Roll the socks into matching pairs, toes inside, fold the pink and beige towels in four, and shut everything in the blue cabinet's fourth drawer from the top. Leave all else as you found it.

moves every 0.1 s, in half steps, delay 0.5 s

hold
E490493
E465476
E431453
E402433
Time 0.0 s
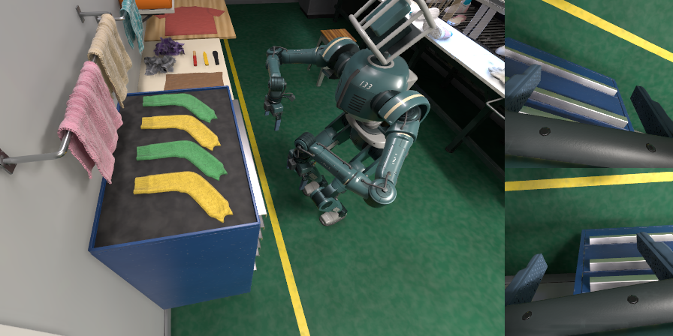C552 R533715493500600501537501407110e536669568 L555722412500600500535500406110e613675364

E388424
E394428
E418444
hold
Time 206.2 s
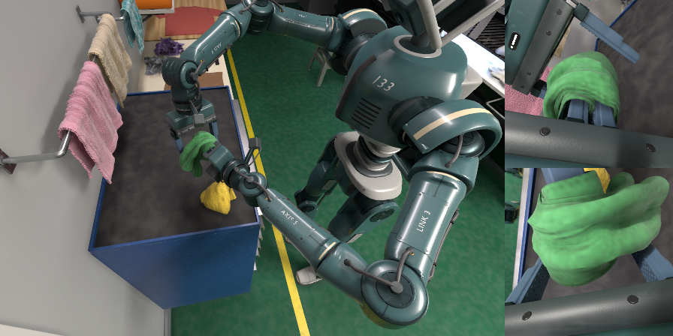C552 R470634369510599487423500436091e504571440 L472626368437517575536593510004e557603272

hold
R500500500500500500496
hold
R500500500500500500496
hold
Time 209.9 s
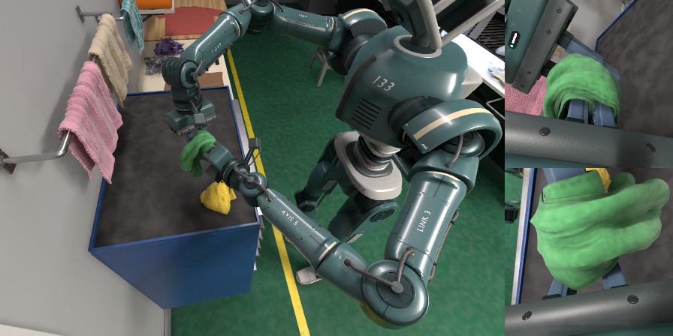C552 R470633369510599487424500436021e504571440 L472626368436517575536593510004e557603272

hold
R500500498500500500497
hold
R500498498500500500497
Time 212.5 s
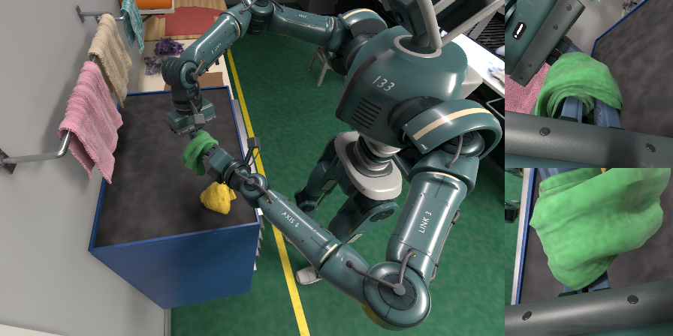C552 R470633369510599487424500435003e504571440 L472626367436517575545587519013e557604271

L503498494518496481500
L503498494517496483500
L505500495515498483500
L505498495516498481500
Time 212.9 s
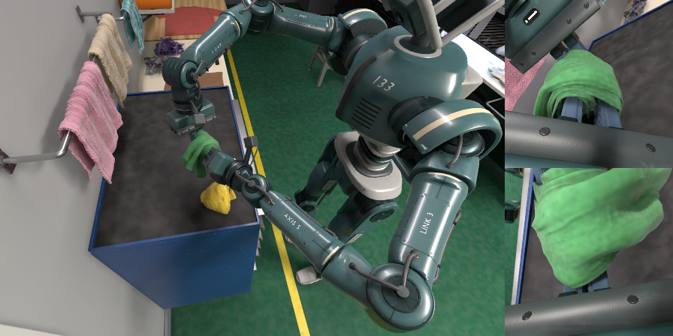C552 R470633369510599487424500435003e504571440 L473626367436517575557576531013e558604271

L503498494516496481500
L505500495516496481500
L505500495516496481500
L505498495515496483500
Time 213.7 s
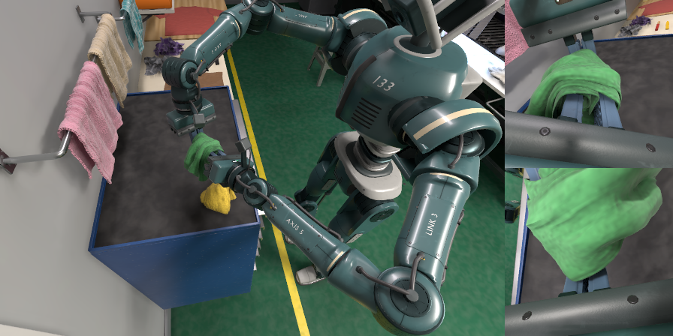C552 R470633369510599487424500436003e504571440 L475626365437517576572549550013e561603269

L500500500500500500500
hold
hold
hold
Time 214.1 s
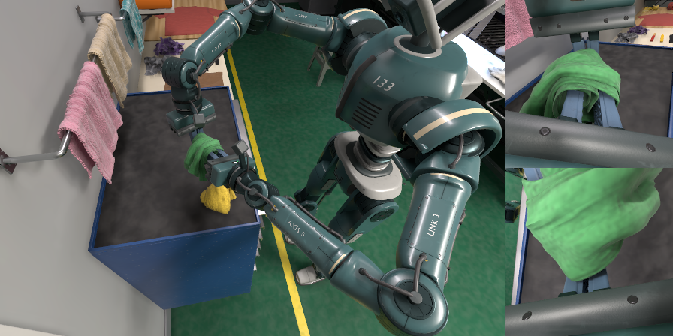C552 R470633369510599487424500436003e504571440 L476625364437516576576534556013e561602268

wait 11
L503498494500500498500
L508496487503498496500
L511496484
L513498486502500498500
L512498488
L510496488500500498500
L511496486502500498500
L513496486502500498500
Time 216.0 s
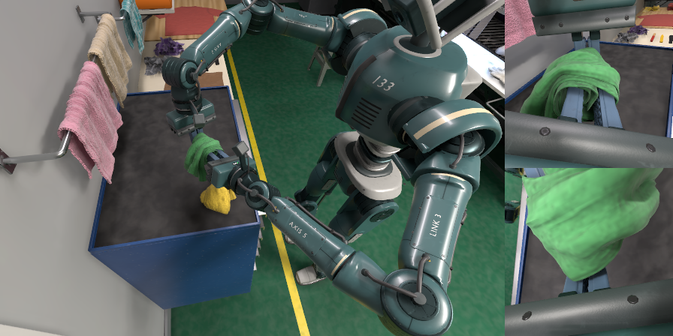C552 R470633369510599487424500436003e504571440 L476625363436517575576533557013e563602268

L513498486
L511498486500500498500
L511498486503500496500
L510496488
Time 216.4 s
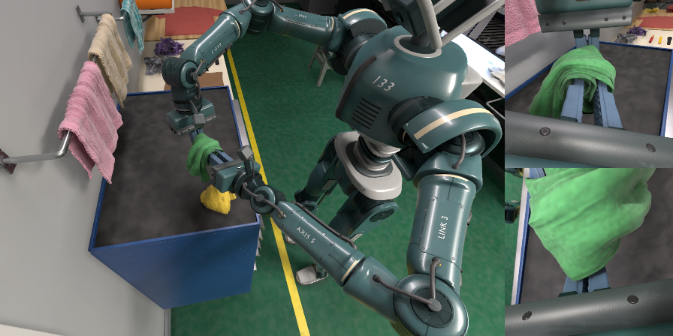C552 R470633369510599487424500436003e504571440 L479624360436517575576532557013e566600266

L512496488502500498500
L511496486
L511498486500498498500
L510498488500498498500
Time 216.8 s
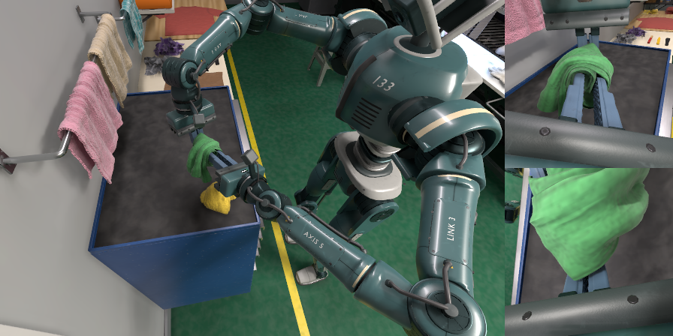C552 R470633369510599487424500436003e504571440 L482624356437517576576530557013e570599264

L510498488502500498500
L510498488502500498500
L508498491
hold
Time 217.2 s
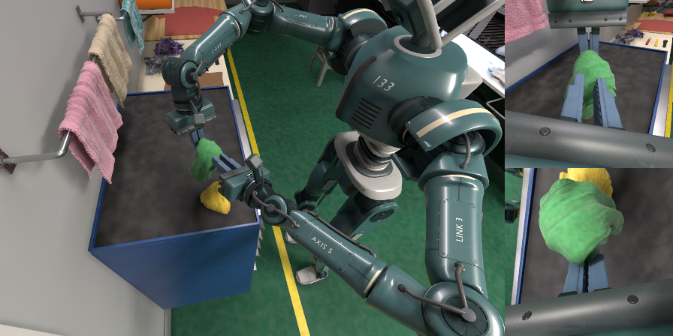C552 R470633369510599487424500436003e504571440 L484623353437516576577528558013e573597262

hold
hold
hold
hold
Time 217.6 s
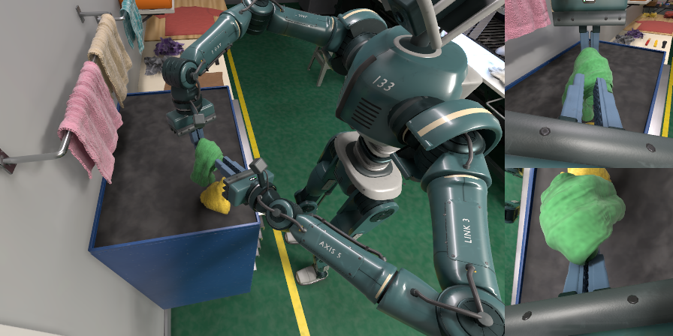C552 R470633369510599487424500436003e504571440 L486623351436516575576526559013e577596261

hold
hold
hold
hold
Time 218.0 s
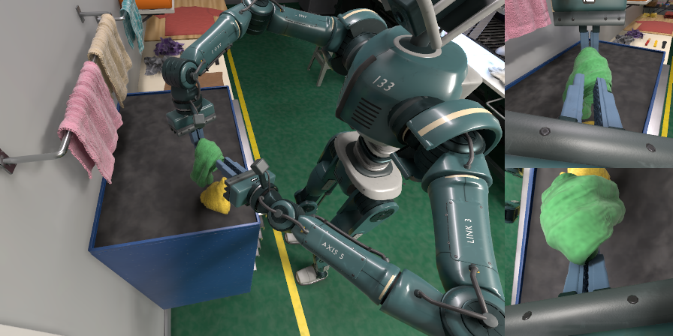C552 R470633369510599487424500436003e504571440 L487622350436517575576526559013e577595261

hold
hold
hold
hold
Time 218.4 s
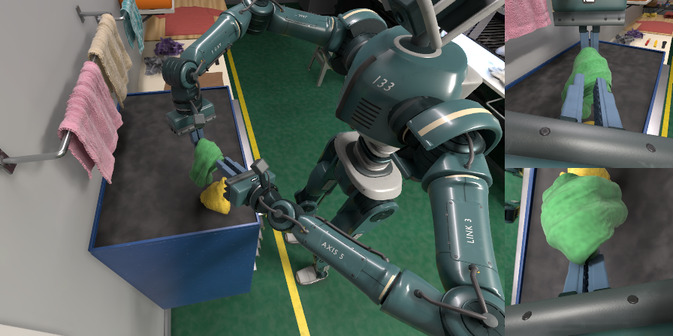C552 R470633369510599487424500436003e504571440 L487622350436516575576526559013e577595261

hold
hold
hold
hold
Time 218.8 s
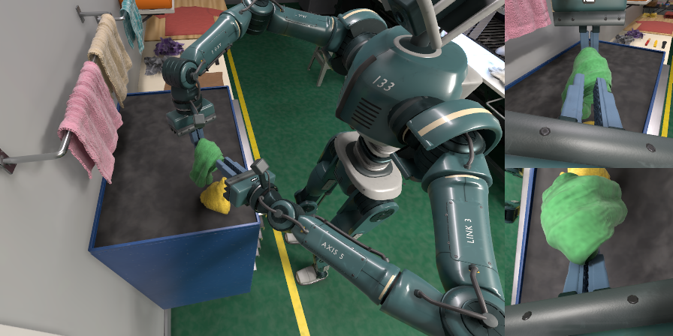C552 R470633369510599487424500436003e504571440 L487622350436516575576526559013e577595261

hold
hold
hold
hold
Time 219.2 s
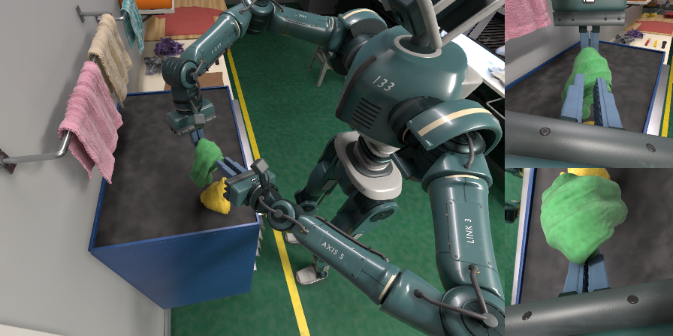C552 R470633369510599487424500436003e504571440 L487622350436516575576526559013e577595261

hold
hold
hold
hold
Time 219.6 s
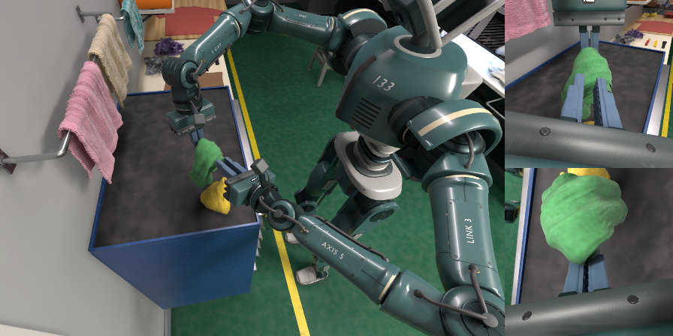C552 R470633369510599487424500436003e504571440 L487622350436516575576526559013e577595261

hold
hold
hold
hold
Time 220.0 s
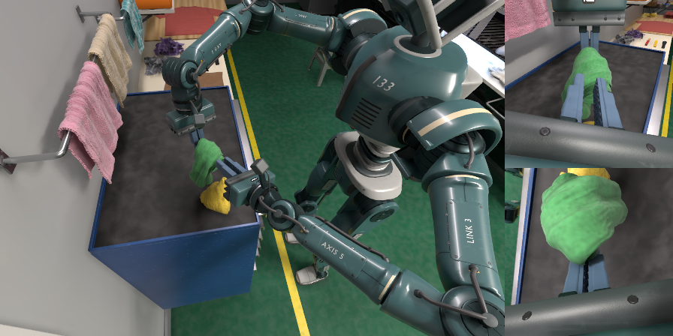C552 R470633369510599487424500436003e504571440 L487622350436516575576526559013e577595261

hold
R495500495497512495500 L504496491500498498540
R492500488493524493500 L507492483501496496540
R492500486494528491500 L508490479503496496540
R490500486494528491500 L506488479503494496540
R490500486494528491500 L506490479501494496540
R490500486494528491500 L506490481501496496540
R490500486492528490500 L506490481503496496538
R489500484492528490500 L506490479503494496500
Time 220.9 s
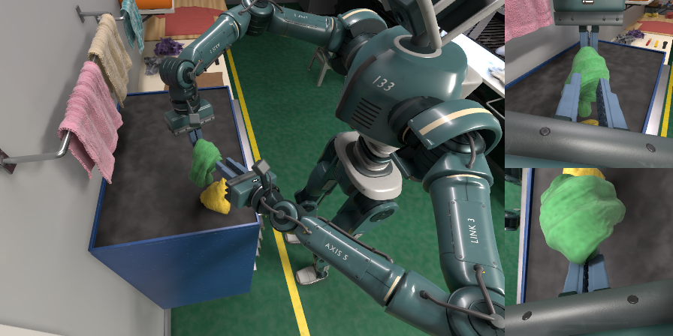C552 R469633368512598484418501442003e504572439 L488621348435517574576525560025e579594260

R489500484494528491500 L506492481501494496500
R491500484494528491500 L506492481501494496500
R489502484494528491500 L504492480503496496500
R489502484494528491500 L504492480503496496500
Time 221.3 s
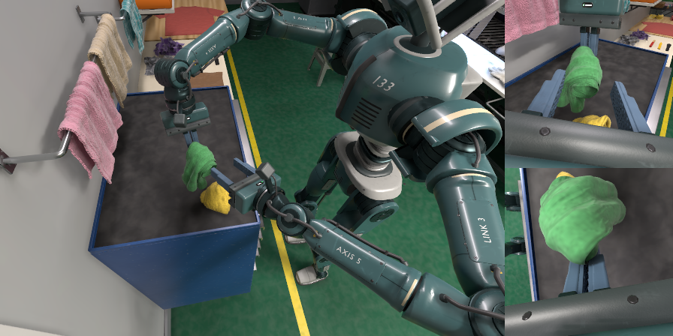C552 R467633365514596478409504459003e504574438 L489619344433518572574522563056e583591259

R489502484494528491500 L503494482501494496500
R487500483494528491500 L503494482501494496500
R489500484492528490500 L501494482501496496500
R489502484492528490500 L501494482503496496500
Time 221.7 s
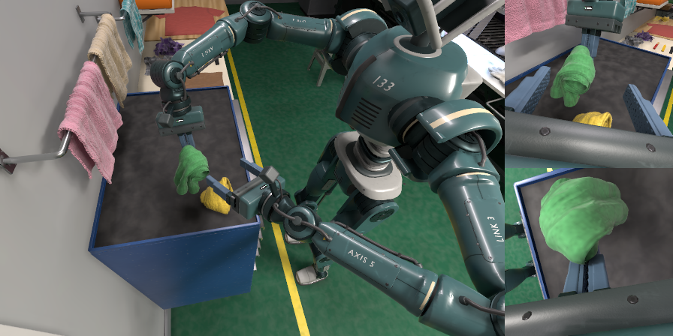C552 R465633361516594469402510481003e503576437 L490617339431519569572519567090e587588258

R487502483494528491500 L503496482503494496500
R487502481494528491500 L503498482501494496500
R489500482494528491500 L503498482501494496500
R487502481494528491500 L503498484
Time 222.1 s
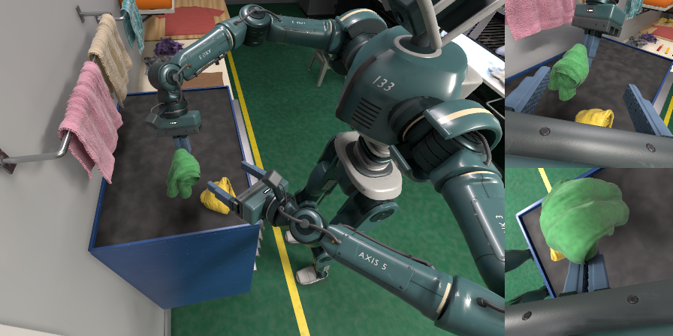C552 R462634358515591461401517502003e503578436 L491616335428521567570516570090e591586258

R487502481494528491500 L501498484500496498500
R487504481494528491500 L499498484503494496500
R487504481494528491500 L499498484503494496500
R487506481492528490500 L499498484501494496500
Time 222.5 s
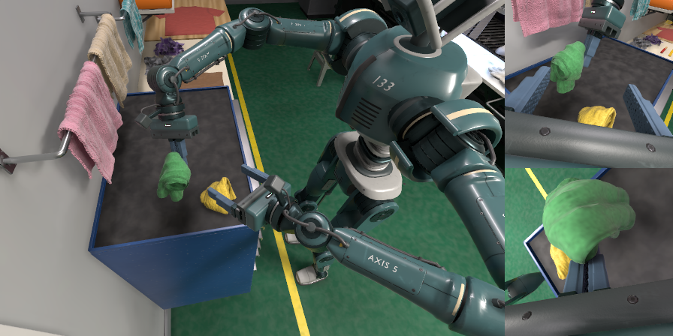C552 R460634354512588453405524521003e503580436 L491615331426522564567513573090e594583257

R488506479492528490500 L497498483501494496500
R488506479494528491500e502500490 L497500483501496496500
R488506479494528491500e501496486 L497500483503496496500
R486506479494528491500 L495498483503494496500
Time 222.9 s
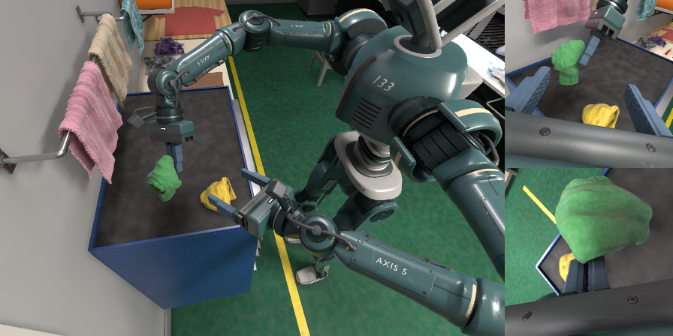C552 R458634350508585448413532538003e503581435 L492614328425523562565511575090e596582257

R486508479494528491500 L493498482501494496500
R486510479494528491500 L493498484501494496500
R488508479493528493500 L495500485503494496500
R488508477493528493500 L495500483503496496500
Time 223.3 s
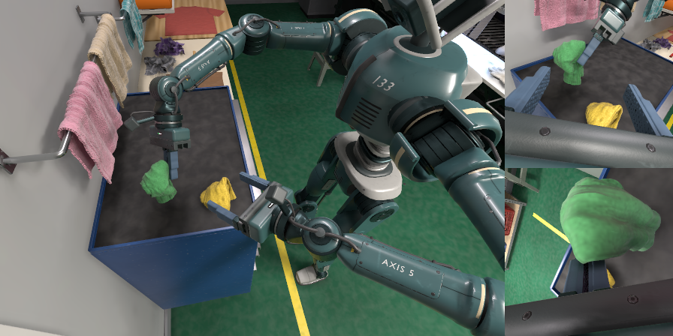C552 R455636345502581442427541555003e503582433 L491614324423525559562508578090e598580257

R486510477494528491500 L493498482501496496500
R486512479494528491500 L491498484501494496500
R486512479492528490500 L491498484501494496500
R486512477492528490500 L493500484501496496500
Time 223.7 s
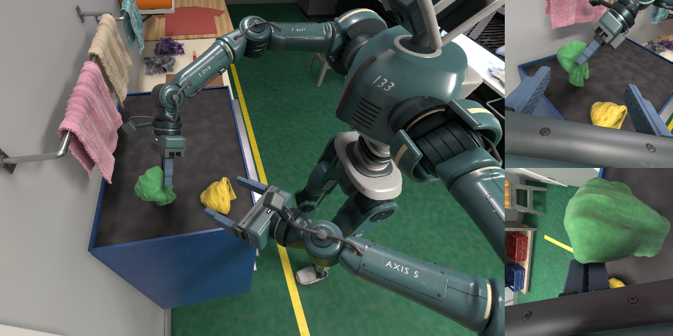C552 R451638340495578438444549567003e504583430 L490614320421526556559505581090e598579258

R488512477494528491500 L492500486501496496500
R488510479496526491500 L492500486503494496500
R490506486497516495500 L496500491
hold
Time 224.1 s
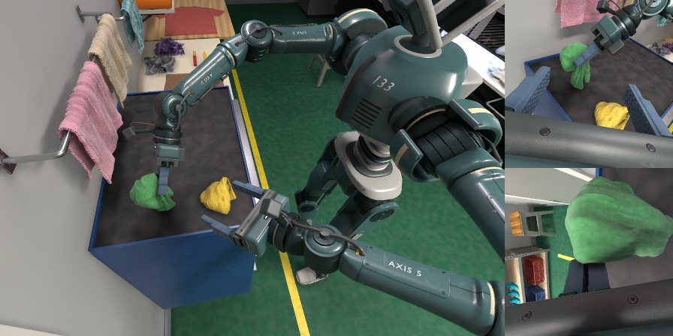C552 R449640335486576437462555574003e505584426 L488614316420527553556503583090e599579258

L500500500
hold
hold
hold
